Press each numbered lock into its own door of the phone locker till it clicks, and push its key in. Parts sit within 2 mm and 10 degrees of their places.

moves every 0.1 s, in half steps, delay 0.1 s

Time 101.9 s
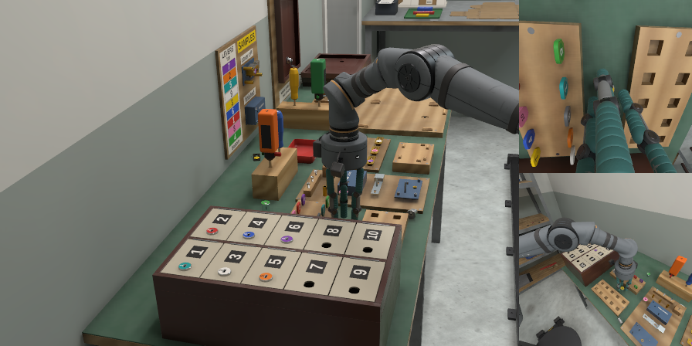C525 R536684581500600500589500545035e568588536

R500502500
hold
hold
hold
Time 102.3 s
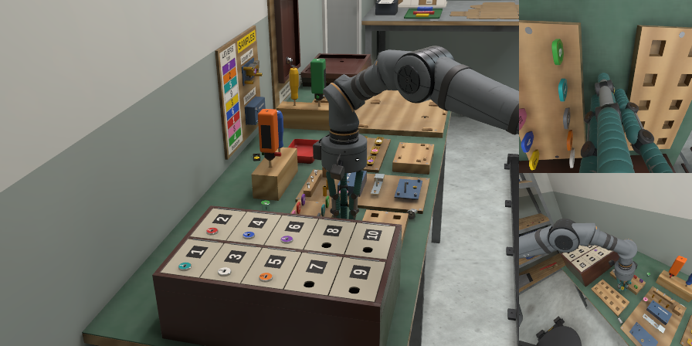C525 R536685581500600500589500545023e568588536

hold
hold
hold
hold
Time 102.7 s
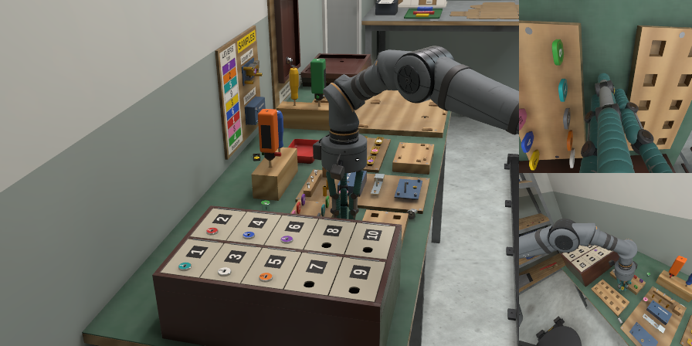C525 R536685581500600500589500545022e568588536

R500482500500492500500
R500458498500482500500
R497426488500462500500
R495404474500444500500
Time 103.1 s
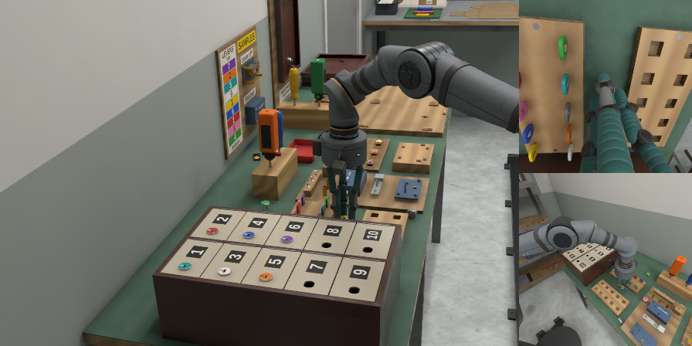C525 R536679581499600500584500554022e568581535

R489400455500436498500
R483410437500434498500
R480426422500434498500e500448440
R478440410498434498500
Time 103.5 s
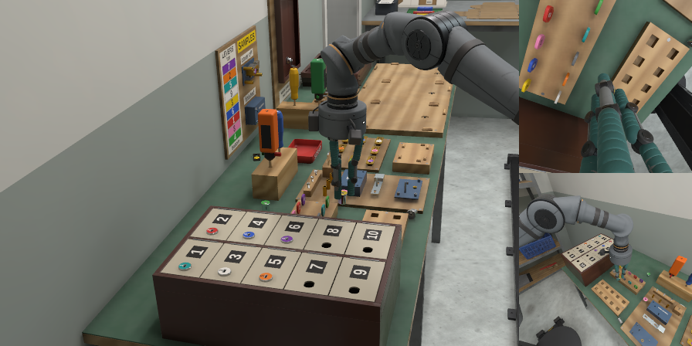C525 R533658570499600501549500587022e570566524

R475454398498434498500
R473466394500434498500
R472478392500434500500
R472484392498436500500
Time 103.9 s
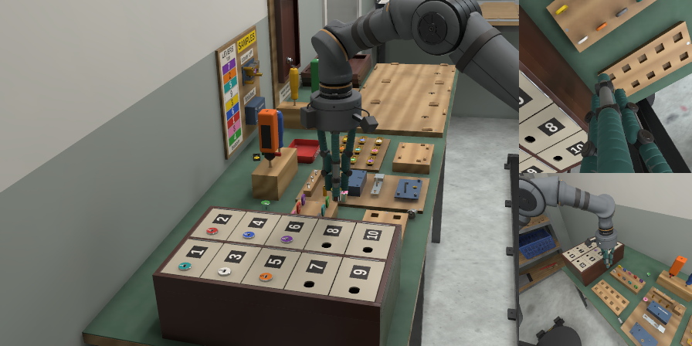C525 R528649548500600501501499600022e570558508

R472486392498436498500
R472488392500434498500e497486434
R472488392500434500500e501490434
R474486392498436500500e500490440
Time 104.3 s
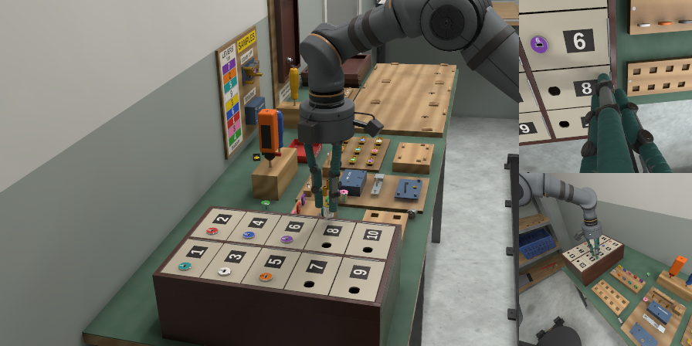C525 R521646525500600500453500588022e569554493

R474488392498436500500e496494442
R472492392500436500500
R472492392500436500500
R472496392498436500500
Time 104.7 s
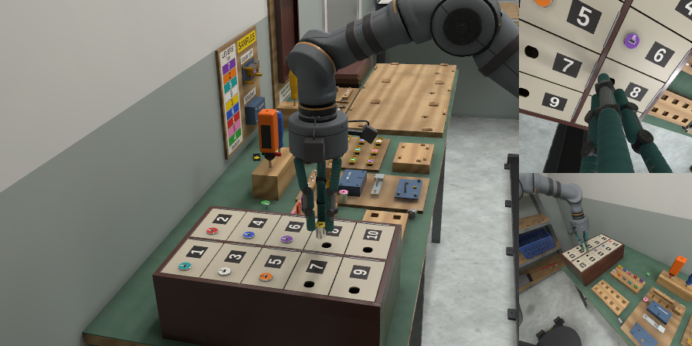C525 R516644504500600500420500560022e569553483

R473508400498440500500
R479518414498446500500
R486520445498462502500
R493520475498478502500
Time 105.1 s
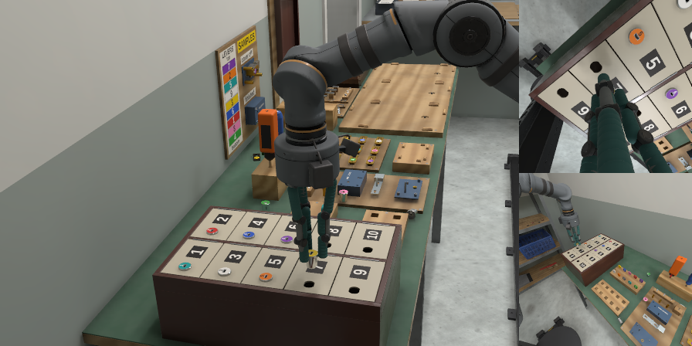C525 R510645482501600500402501518022e565554473

R499512494
R500504500500498500500
hold
hold
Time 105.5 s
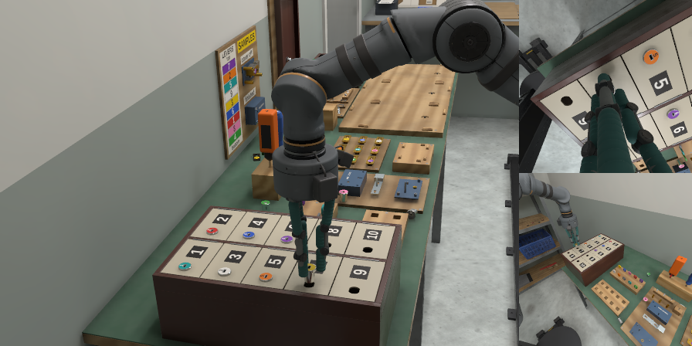C525 R509648479500600500400500508022e565555471

R498504502
R496510502500502500500
R498518502
R500526500
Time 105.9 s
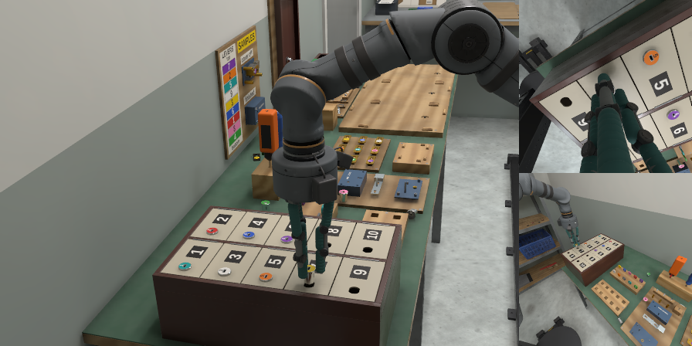C525 R509649479500600500400500509022e564557471

R500526500
R500522500
R500514500
hold
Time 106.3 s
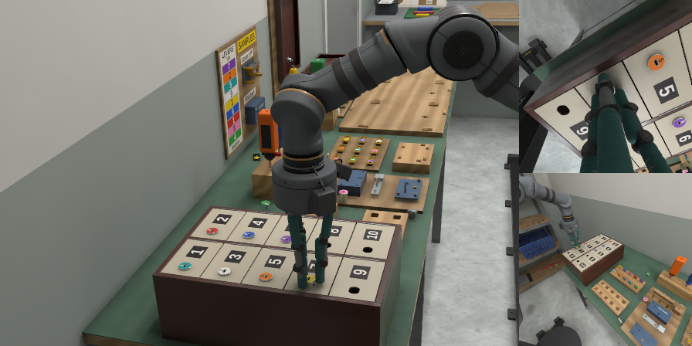C525 R509654479500600500400500509022e563558471

hold
R500500500500500500510
hold
hold
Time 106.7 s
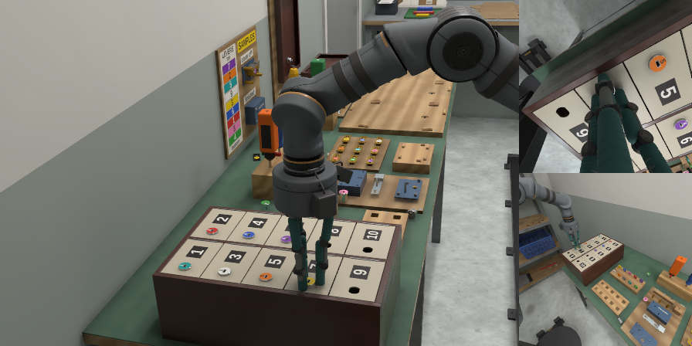C525 R509655479500600500400500509022e563558471

hold
hold
hold
R500496500
R500490500
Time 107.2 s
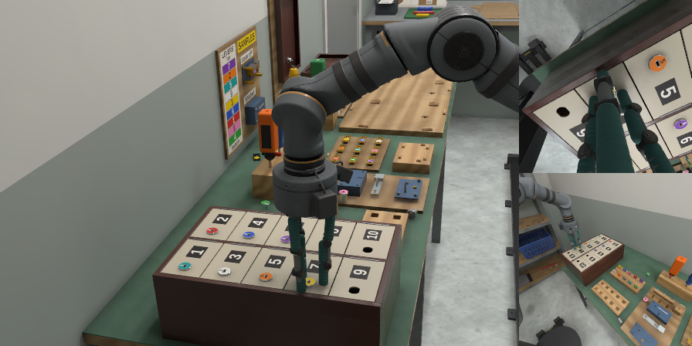C525 R509655479500600500400500509032e563558471

R500488500500500500476
hold
R500498498
hold
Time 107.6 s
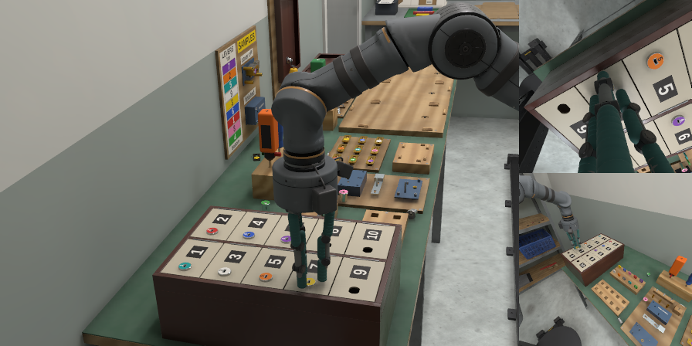C525 R509653479500600500400500509025e563557471

hold
hold
R500504500
R500512500
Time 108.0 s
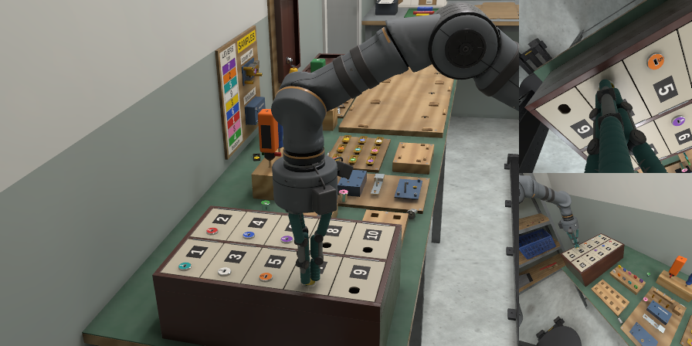C525 R509653479500600500400500509006e563558471

R500518500e496512498
R500520500e498518496
R500526500e496516498
R500532500
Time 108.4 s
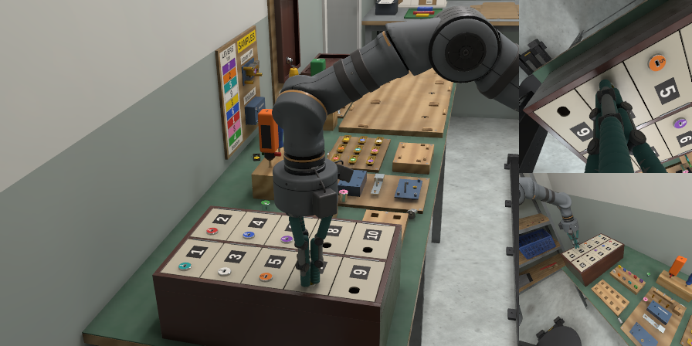C525 R509654479499600500400499509006e563559471

R500534500
hold
hold
R498518500
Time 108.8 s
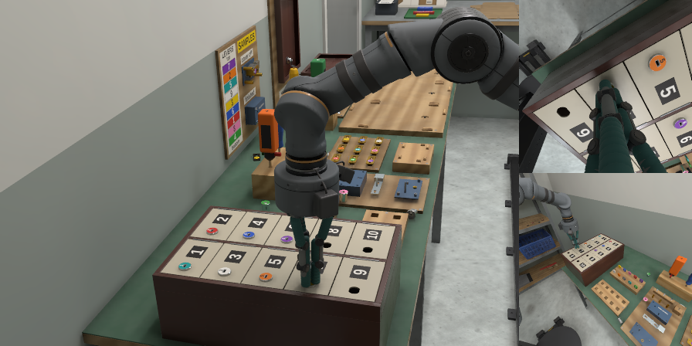C525 R509654479499600500400499509005e563559471

R498504502
R496490517500506500500
R494478537502512504534
R490476575503524506500
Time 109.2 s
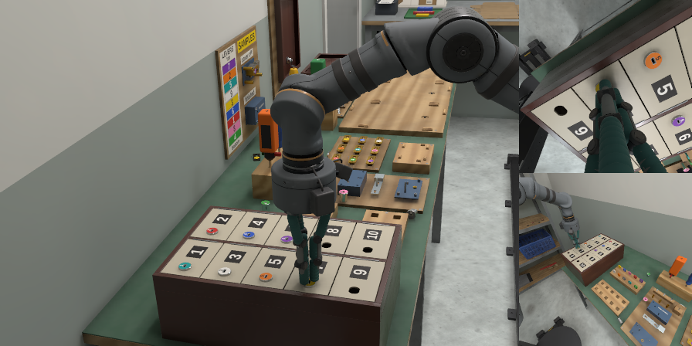C525 R508652482499600501401499513007e564558473

R483488608505534508500
R478498629505540510500
R480500629503540510500e495516563
R482500629503540510500
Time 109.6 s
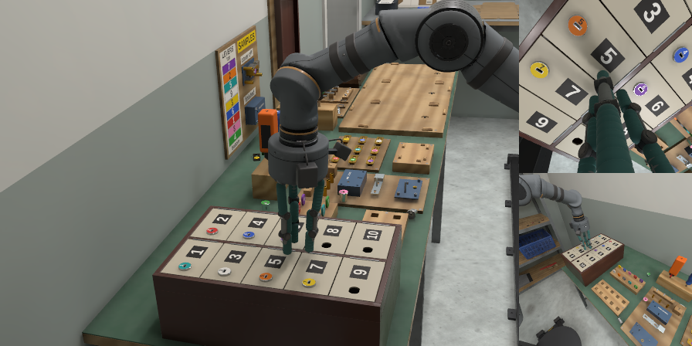C525 R505651505494600504407493537035e563558482

R482502629505540512500
R480504629503540512500
R480504629501538512500
R480502629501538514500
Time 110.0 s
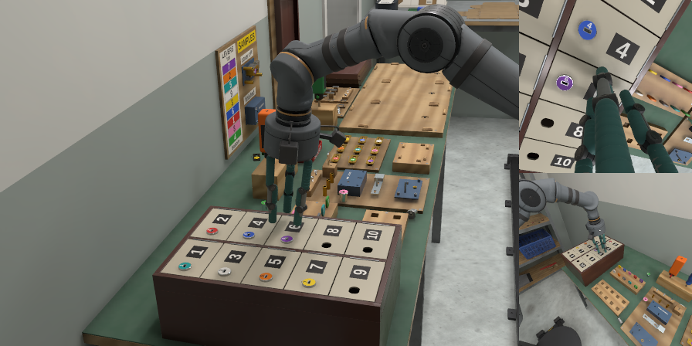C525 R501651533489599509424486563040e560562497

R479502627501540514500
R479502627502540516500e490538574
R477502627502538516500
R479504627500538516500
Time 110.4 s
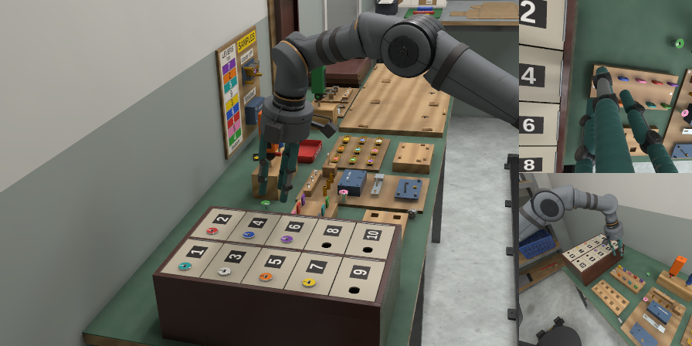C525 R497652565482597515451478584040e556571519

R480506629500538516500
R480514629498538516500
R479524623498538518500
R480544617498536518500
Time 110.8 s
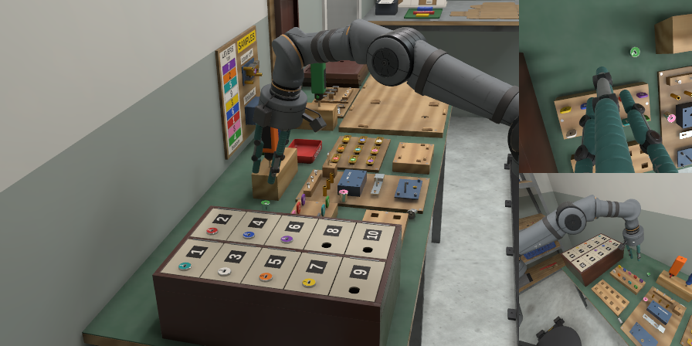C525 R493655593476595519480476595040e554582539

R481562605498536518500
R483586582496536521500
R486596556496532521500e507592531
R489582527498524514500
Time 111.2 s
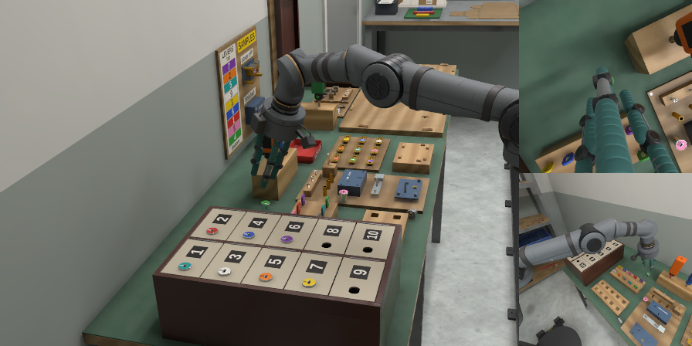C525 R491669610471593523506478597040e555595551

R493556507499516510500
R494528499501508506500
R498510498
hold
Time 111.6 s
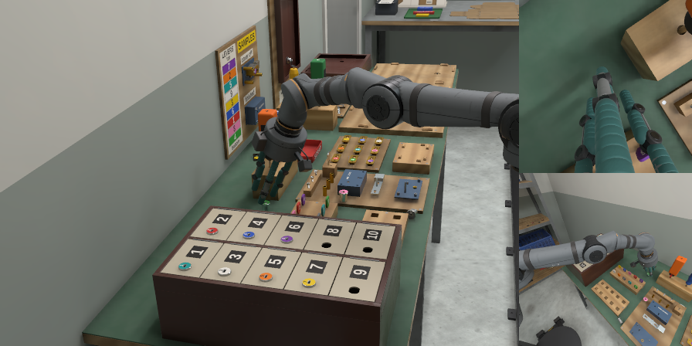C525 R489680613468591526518479596040e555606553

hold
R498512500502500502500
R496522500503500506500
R496522498
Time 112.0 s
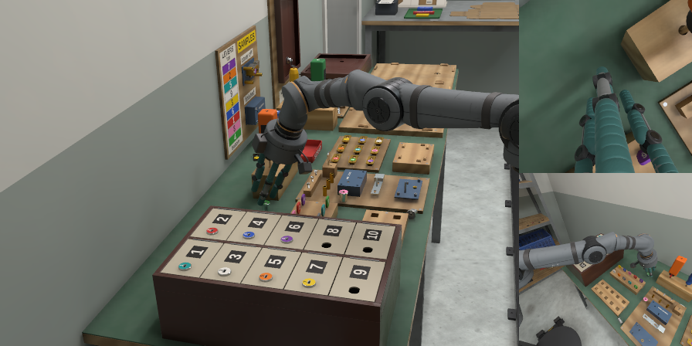C525 R489681613467590526518479596040e555607552

R498514500502500502486
hold
R500502500
hold
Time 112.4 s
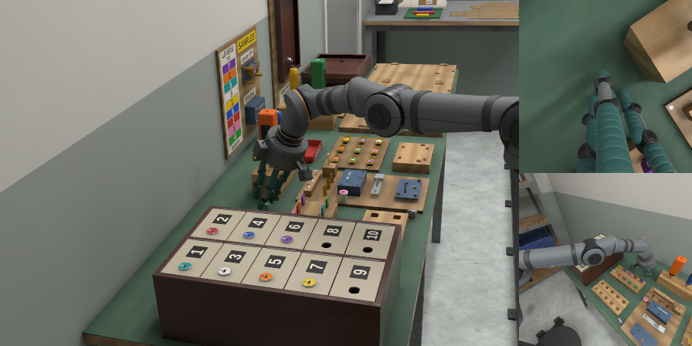C525 R489684613465590527518478596029e556610551

hold
hold
R500482500500504498497
R500460498500510498500
R503426488500524500500
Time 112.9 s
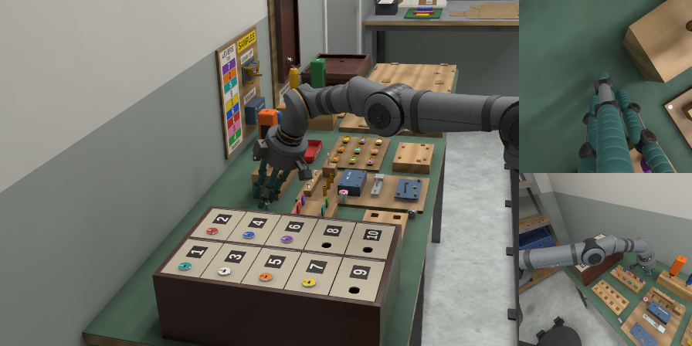C525 R489681613466590528520478595028e555607550

R509400473500536500500e487442451
R515392450500542500500e485440433
R521402431500546498500e489446417
R527424411500546498500e496452402
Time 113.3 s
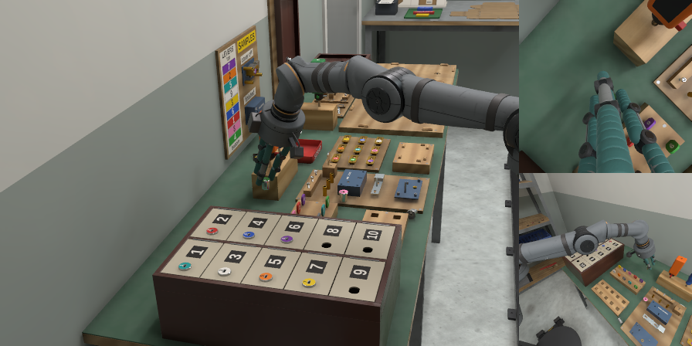C525 R491663607473590535541478588028e554597541

R531444396500546498500
R532458386500546498500
R536474382500546496500
R538486381500546496500
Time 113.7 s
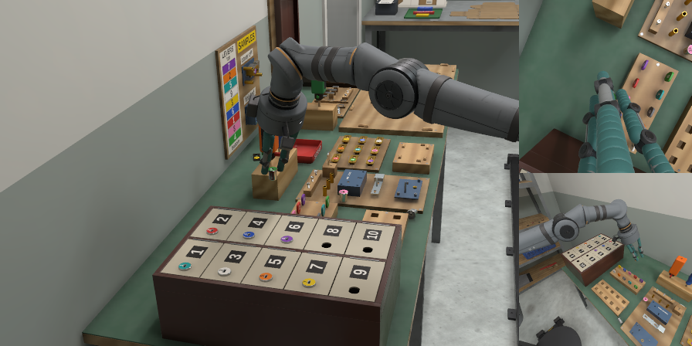C525 R498649583487590542572479567028e554587513

R537490379500546496500e501494411
R537490377500546496500
R535490378498546498500
R537492377498546498500
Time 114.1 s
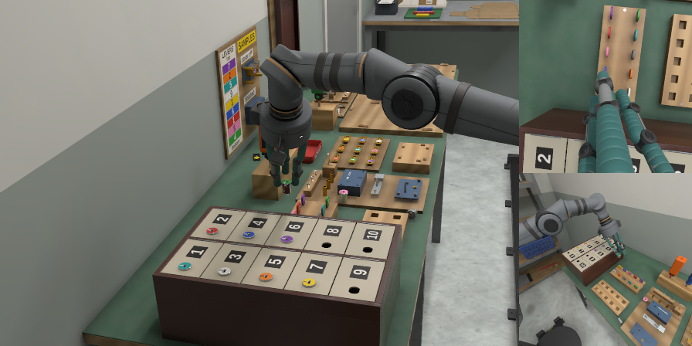C525 R505646557502590544590479539028e556585495

R537492379500546496500
R535490378500546496500
R535492376498544496500
R537490375498544496500
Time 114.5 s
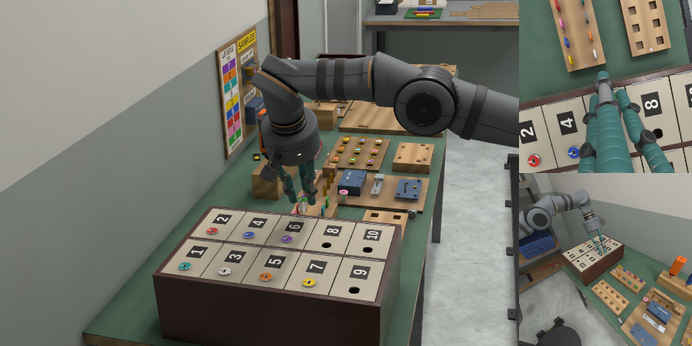C525 R513644531516590541598479507028e557582481

R537490375500546498500e498494444
R537492375500546498500e498498446
R537494375500546498500
R535496376498546498500
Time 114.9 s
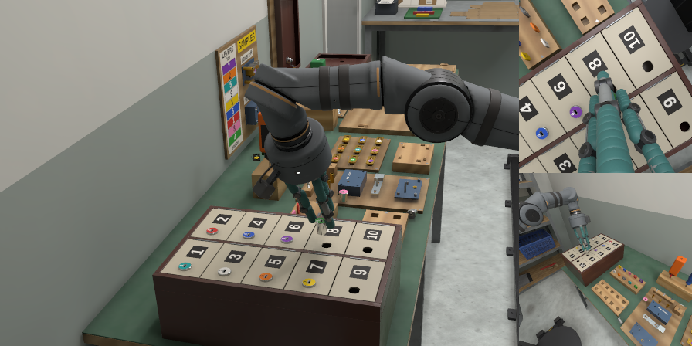C525 R519642507527590534596479479028e557581471

R535502378498544496500
R532512388498542496500
R526522405500536498500
R516522440500524498500
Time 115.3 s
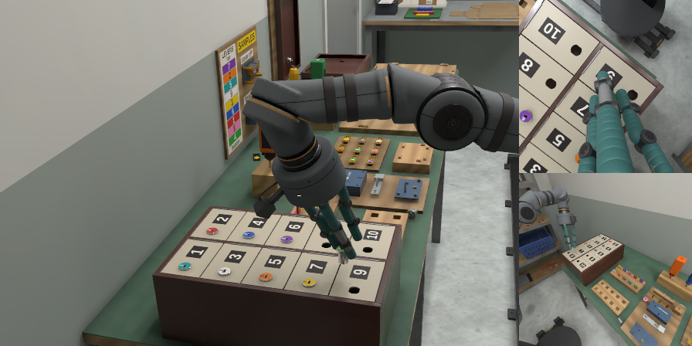C525 R527643479538590522582479446028e558581460

R509520475498514498500
R502512496498506500500
hold
hold
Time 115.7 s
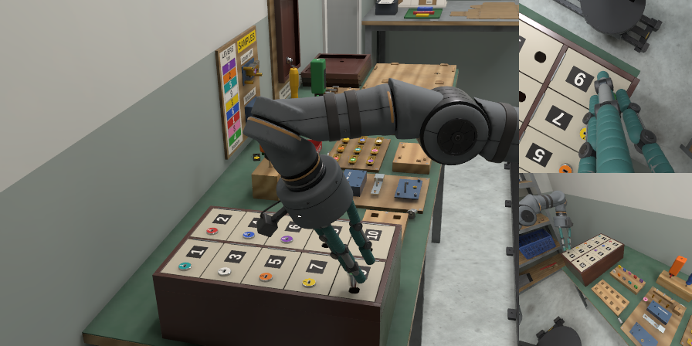C525 R528646474540590518576478439028e558584459

R500506500
R500514500500502500500
R500520500
R500524500
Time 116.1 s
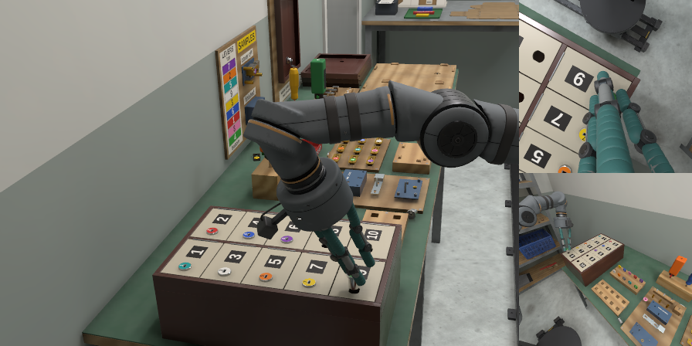C525 R528648473540590518576478439028e558586459

R502524500
R500518500e502520500
R500510500e502514500
Re500504500
